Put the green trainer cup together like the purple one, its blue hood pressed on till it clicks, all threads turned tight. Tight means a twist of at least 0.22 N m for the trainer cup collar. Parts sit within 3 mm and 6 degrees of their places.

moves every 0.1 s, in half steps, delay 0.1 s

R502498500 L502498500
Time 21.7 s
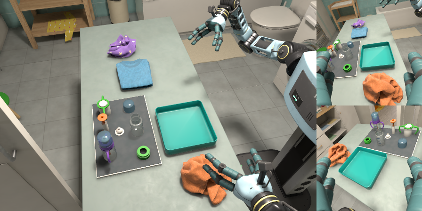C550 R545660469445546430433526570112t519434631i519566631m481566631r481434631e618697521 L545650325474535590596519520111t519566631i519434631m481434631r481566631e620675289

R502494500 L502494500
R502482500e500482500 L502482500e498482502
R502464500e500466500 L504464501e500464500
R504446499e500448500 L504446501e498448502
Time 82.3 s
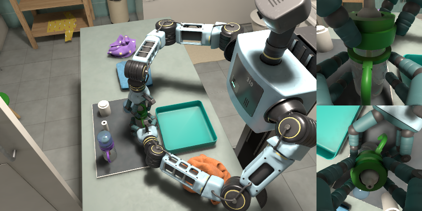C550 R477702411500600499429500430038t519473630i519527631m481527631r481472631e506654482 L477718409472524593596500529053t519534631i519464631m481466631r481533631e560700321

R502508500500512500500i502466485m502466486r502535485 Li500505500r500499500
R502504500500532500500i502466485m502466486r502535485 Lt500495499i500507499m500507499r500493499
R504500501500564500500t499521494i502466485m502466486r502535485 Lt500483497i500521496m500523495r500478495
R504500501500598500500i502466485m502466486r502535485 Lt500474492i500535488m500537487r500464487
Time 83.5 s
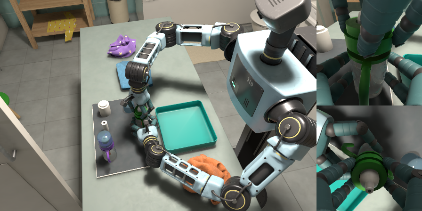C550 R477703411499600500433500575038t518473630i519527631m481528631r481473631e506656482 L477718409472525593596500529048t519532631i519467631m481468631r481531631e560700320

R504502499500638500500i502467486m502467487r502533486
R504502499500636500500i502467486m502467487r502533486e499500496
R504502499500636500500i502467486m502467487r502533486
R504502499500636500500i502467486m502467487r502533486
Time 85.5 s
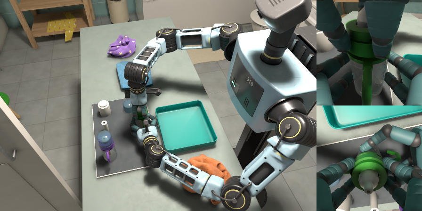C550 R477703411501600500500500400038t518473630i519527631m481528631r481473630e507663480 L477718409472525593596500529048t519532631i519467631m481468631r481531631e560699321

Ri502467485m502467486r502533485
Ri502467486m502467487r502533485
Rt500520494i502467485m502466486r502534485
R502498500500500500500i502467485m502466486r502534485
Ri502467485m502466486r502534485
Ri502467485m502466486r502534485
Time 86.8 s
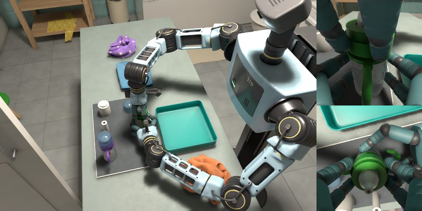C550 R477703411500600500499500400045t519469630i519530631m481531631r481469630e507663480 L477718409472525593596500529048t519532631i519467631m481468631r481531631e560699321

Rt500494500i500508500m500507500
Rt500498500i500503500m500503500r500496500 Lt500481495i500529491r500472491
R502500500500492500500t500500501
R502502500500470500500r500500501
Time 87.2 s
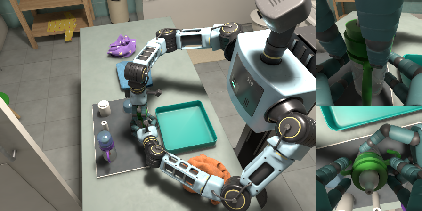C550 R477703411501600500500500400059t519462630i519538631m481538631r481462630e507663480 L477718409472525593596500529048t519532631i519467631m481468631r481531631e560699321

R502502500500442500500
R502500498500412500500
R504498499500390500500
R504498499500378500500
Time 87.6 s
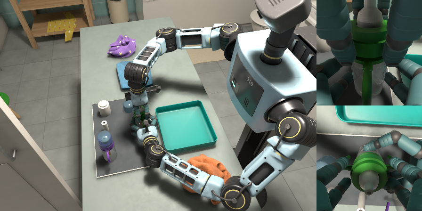C550 R477704411501600500543500410059t519462631i519538631m481538631r481462631e507662480 L477718409472525593596500529048t519532631i519467631m481468631r481531631e560699321

R502498500500372500500
R502498500500372500500
R502500500500372500500
R502500500500372500500
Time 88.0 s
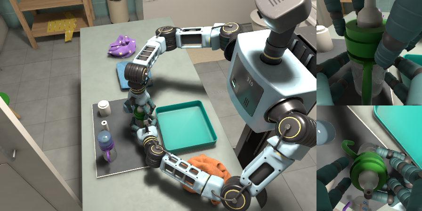C550 R477704411501600500593500464059t519462631i519538631m481538631r481462631e506660480 L477718409472525593596500529048t519532631i519467631m481468631r481531631e560699321

R502498500500372500500
R502498500500372500500
R504498499500372500500
R504500499500372500500
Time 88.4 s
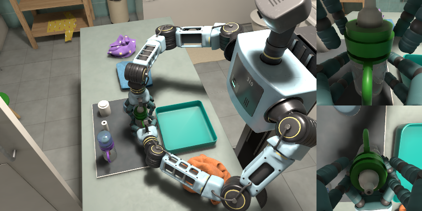C550 R477704411500600501592499539059t519462631i519538631m481538631r481462631e506659480 L477718409472525593596500529048t519532631i519467631m481468631r481531631e560699321

R504498499500372500500
R502498500500372500500
R502498500500372500500
R502500500500372500500
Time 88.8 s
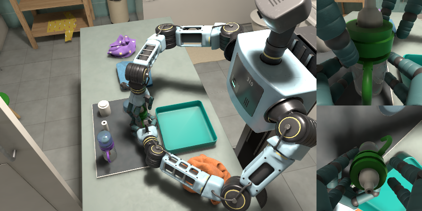C550 R477704411500600501548499588059t519462631i519538631m481538631r481462631e506658481 L477718409472525593596500529048t519532631i519467631m481468631r481531631e560699321

R502500500500372500500
R502500500500372500500
R502498500498372500500
R502498500498372500500
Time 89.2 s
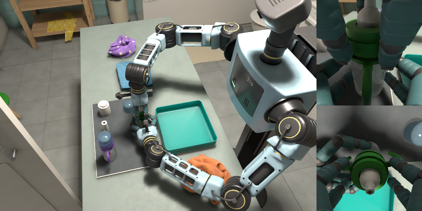C550 R477704411500600500465500594059t519462631i519538631m481538631r481462631e506657481 L477718409472525593596500529048t519532631i519467631m481468631r481531631e560699321

R502498500498372500500
R502498500500372500500
R502498500500372500500
R502498500500372500500
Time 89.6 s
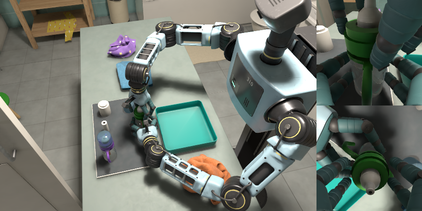C550 R477704411500600499410500544059t519462631i519538631m481538631r481462631e506656482 L477718409472525593596500529048t519532631i519467631m481468631r481531631e560699321

R502500500500388500500
R502500500500426500500
hold
hold
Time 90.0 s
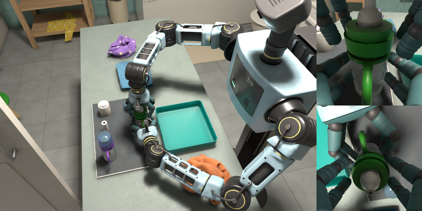C550 R477704411500600499400500495059t519462631i519538631m481538631r481462631e506656482 L477718409472525593596500529048t519532631i519467631m481468631r481531631e560699321

hold
hold
Rt500509500i500490500m500490500r500509500
Rt500505500i500492500m500492500r500507500
Rt500502500i500498500m500498500r500502500
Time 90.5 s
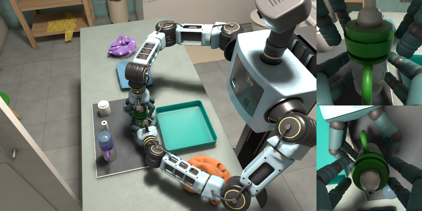C550 R477704411500600499400500494051t519467631i519534631m481534631r481466632e506656482 L477718409472525593596500529048t519532631i519467631m481468631r481531631e560699321

Rt500505500i500499500m500495500r500505500
Ri500500501r500506500
R502498500t500505500i500500501
Rt500508498i500486497m500486497r500513497
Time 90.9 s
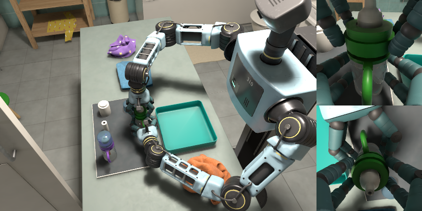C550 R477704411500600499400500494045t519472631i519532631m481530631r481471632e506656482 L477718409472525593596500529048t519532631i519467631m481468631r481531631e560699321

Rt500517494i500470490m500471490r500527490
R502498500500508500500t500522492i500464486m500463485r500534485
R502498500500528500500t499517495i500472491m500471490r500527490
R502498500500558500500t499510497i500481495m500480494r500518494
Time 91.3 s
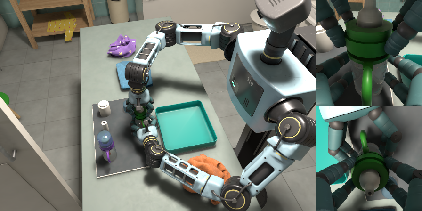C550 R477704411500600499400500496039t519474630i519529631m481528631r481474631e506656482 L477718409472524593596500529048t519532631i519467631m481468631r481531631e560699321

R502498500500590502500t499509498i500483496m500482495r500516495
R504498501500614502500t499510497i500482495m500481494
R504498499500626500500t500513496i500478494m500477493r500521493
R504498499500632500500t500516495i500475492m500474491r500525491
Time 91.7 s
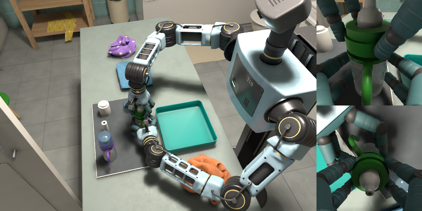C550 R477704411499600499412500547040t519473630i519529631m481528631r481473631e506656482 L477718409472525593596500529048t519532631i519467631m481468631r481531631e560699321

R502498498500632500500t500517495i500473491m500472490r500527490
R502498500500632500500
R502498500500632500500t499516495r500526490
R504500501500632500500i500474491
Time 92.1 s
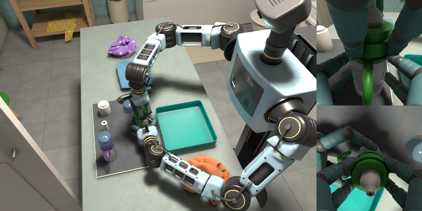C550 R477704411499600500471500596039t519474630i519529631m481528631r481474631e506658481 L477718409472525593596500529048t519532631i519467631m481468631r481531631e560699321

R504500499500632500500
R504498499500632500500 Lt500481496i500530490m500531490r500471491
R502498498500632500500
R502498500500632500500
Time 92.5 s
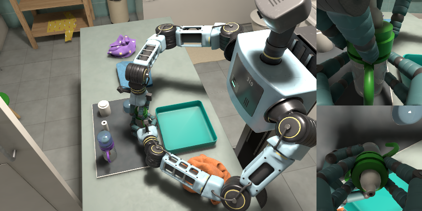C550 R477704411500600500547500588039t519473630i519528631m481528631r481474631e506659481 L477718409472525593596500529048t519532631i519467631m481468631r481531631e560699321

R502498500500634500500e499500496
R504498501500634500500
R504498501500632500500
R504498501500620500500
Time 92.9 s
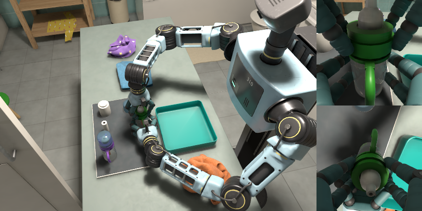C550 R477704411500600500596500528039t519473630i519528631m481528631r481474631e506660481 L477718409472525593596500529048t519532631i519467631m481468631r481531631e560699321

R502498498500594500500
R502498498500568498500 Lt500479495i500530490m500531489r500470490
R504498499500552498500
R504498501500544500500
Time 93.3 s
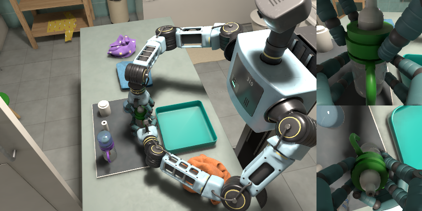C550 R476704411500600501597500478039t519473630i519528631m481528631r481474631e506660480 L477718409472525593596500529048t519532631i519467631m481468631r481531631e560699321

R504498501500544500500
R504498501500542500500
R504498501500544500500
R504498499500542500500
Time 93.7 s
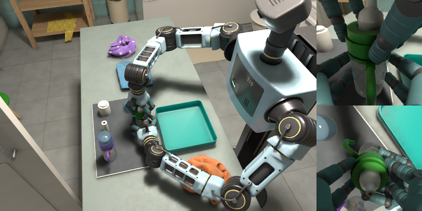C550 R477705411500600501588500453039t519473630i519528631m481528631r481474631e506661480 L477718409472525593596500529048t519532631i519467631m481468631r481531631e560699321

R504498499500544500500
R504498499500542500500
R504498501498544500500
R502498500498544500500
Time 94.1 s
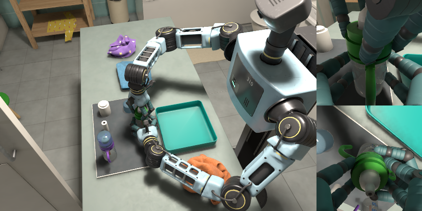C550 R477705411500600501571501429039t519473630i519528631m481528631r481474631e506662480 L477718409472525593596500529048t519532631i519467631m481468631r481531631e560699321

R502498500498544500500
R502498500500544500500
R502498498500544500500t500517495i500473491m500471489r500527490
R502498500500488500500 L502498500500500500500
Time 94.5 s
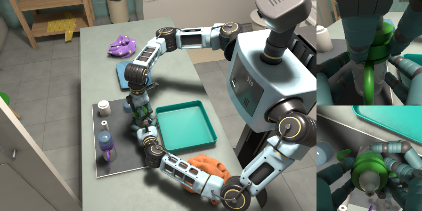C550 R477705411500600501551500414039t519473630i519528631m481528631r481474631e507662480 L477718409473525593596500528048t519532631i519467631m481468631r481531631e559699321

hold
hold
hold
hold
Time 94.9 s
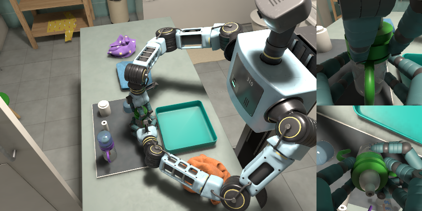C550 R476705411500600501558500419039t519474630i519528631m481528631r481474631e507662480 L477718409473525593596500528048t519532631i519467631m481469630r481531631e559699321

R504500499500512500500 Lt500481496m500529490r500471491
R504500499500524500500
R502500500498522500500 Li500529491m500529491r500472492
R502500500
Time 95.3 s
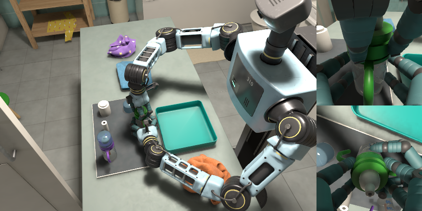C550 R477705411500600501553501415039t519473630i519528631m481528631r481474631e507662480 L477718409473525593596500528048t519532631i519467631m481469630r481531631e559699321

hold
R502498498500504500500
hold
Lt500482496m500528491r500473492
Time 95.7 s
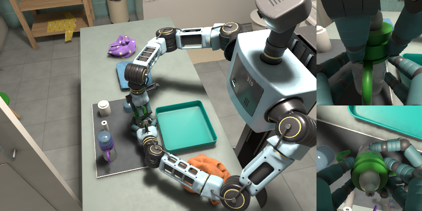C550 R477705411501600501549500413039t519473630i519528631m481528631r481474631e507662480 L477718409474525593596500527048t519532631i519467631m481468631r481531631e559699321

Rt499513497i500480494m500478493r500521493 Li500528491
Rt500504499i500493498m500492498r500507498
R502498500t500499500i500501500m500501500r500499500
Rt500497500i500503500m500503500r500497500
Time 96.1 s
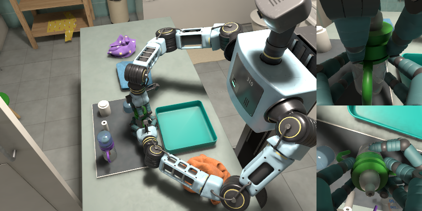C550 R477705411501600501549501413040t519473630i519529631m481529631r481473631e507662480 L477718409474525593596500527048t519532631i519467631m481468631r481531631e559699321

R502498500t500496500i500505500m500504500r500495500
Rt500490500i500510500m500509500r500489500
Rt500492501r500489500
Ri500505500m500505500r500494500
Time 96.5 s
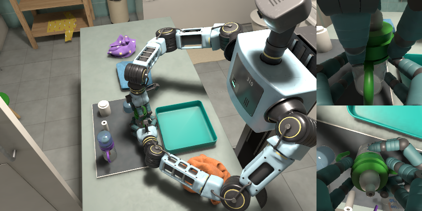C550 R477704411501600501548500412051t519467630i519534631m481534631r481468631e507662480 L477718409473525593596500528048t519532631i519467631m481468630r481531631e559699321

R502496500i500501500
R502482500
R502464500
R502444498e493464496
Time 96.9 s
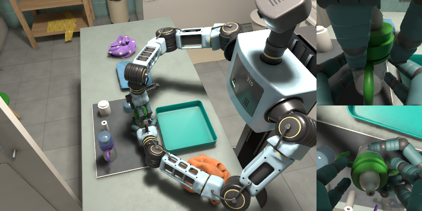C550 R477703411501600500548500412061t519462631i519539631m481538631r481462631e506661480 L477718409473525593596500528048t519532631i519467631m481468630r481531631e559699321

R502430498e492442500
R502434498e492436498
R502444500e495452497
R502466500e497474495
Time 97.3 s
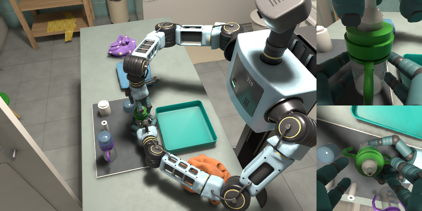C550 R477693411500600501548500412061t519462631i519539631m481538631r481462631e505654480 L477718409473525593596500528048t519532631i519467631m481468630r481531631e559699321

hold
R502494500
hold
hold
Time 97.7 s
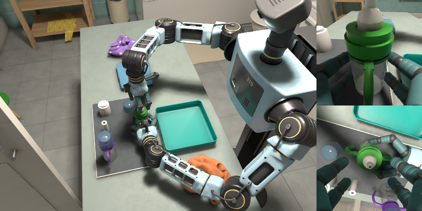C550 R477689411501600501548500412061t519462631i519539631m481538631r481462631e505651480 L477718409473525593596500528048t519532631i519467631m481468630r481531631e559699321

R501492506495482503500t500495500i500504500m500505500r500495500 Li501529491m501529491r501472492
R497486514492460507500
R490480527487432512500
R486482536484412517500
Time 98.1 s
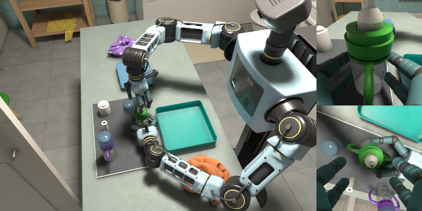C550 R476687413498600496564499423069t519457631i519542631m481542631r481458631e506651483 L477718409473525593596500528048t519532631i519467631m481468631r481531631e559699321

R483486541483398523500
R483490541484390527500
R482494543487388532500
R482498547490388537500 Li501528491m501528492r501473492
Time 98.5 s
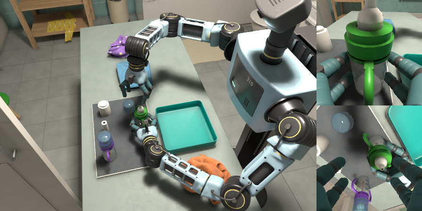C550 R472686419490598482597506476070t519457631i519542631m481543631r481457631e511652495 L477718409473525593596500528048t519532631i519467631m481468631r481531631e559699321

R479504549493390541500
R479512551495392544500
R479522549498394549500
R482532547499394553500
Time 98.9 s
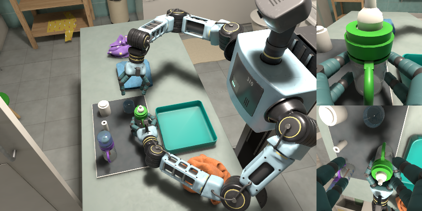C550 R468687428481593468588530537070t519457631i519542631m481543631r481457631e520654507 L477718409473525593596500528048t519532631i519467631m481468631r481531631e559699321

R485534540502396558500
R489532532505398560500
R493532525506402565500
R493534523510404568500
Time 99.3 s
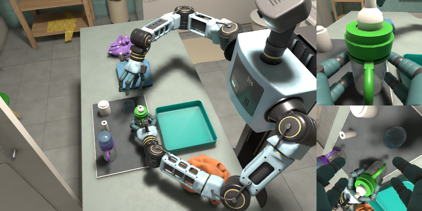C550 R465693433473585456536552578070t519457631i519543631m481543631r481457631e529656516 L477718409473525593596500528048t519532631i519467631m481468631r481531631e559699321

R493536521511408572500
R493538521513410574500
R493540521514412577500
R493544521518416580500
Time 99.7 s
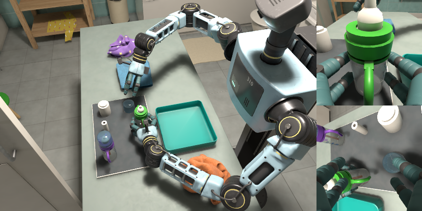C550 R463700437465575444468547582070t519457631i519543631m481543631r481457631e538656521 L477718409473525593596500528048t519532631i519467631m481468631r481531631e559699321

R494546519519422582500
R496546518520428580500
R497538516516442569500
R497528512513458552500
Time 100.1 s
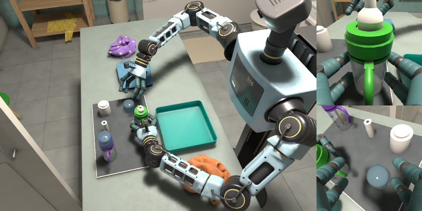C550 R462706440460565435425517564070t519457631i519543631m481543631r481457631e542656523 L477718409473525593596500528048t519532631i519467631m481468631r481531631e559699321

R499516506507476532500
hold
hold
hold
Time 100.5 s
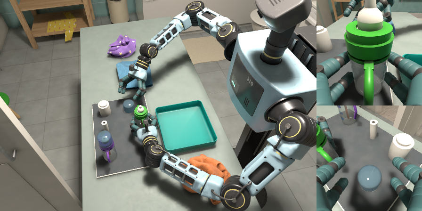C550 R461709441458560432415500553070t519457631i519543631m481543631r481457631e543657524 L477718409473525593596500528048t519532631i519467631m481468631r481531631e559699321

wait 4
R503498497
hold
R503498497
hold
Lt499483497i501528491m501528492r501473492
Li501528491m501528492r501473492
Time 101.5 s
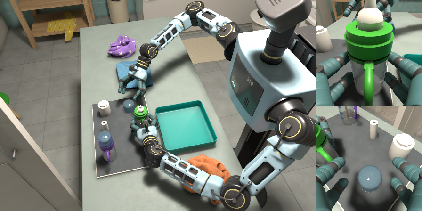C550 R461709441458560432415500553070t519457631i519543631m481543631r481457631e543657524 L477718409473525593596500528048t519532631i519467631m481468631r481531631e559699321

R501506496 Li501528491m501528492r501473492
R498520491 L502500498t500482496i501528490m501528491r501473491
R495534487 Li501529490m501529491r501472491
R493542484e480518488
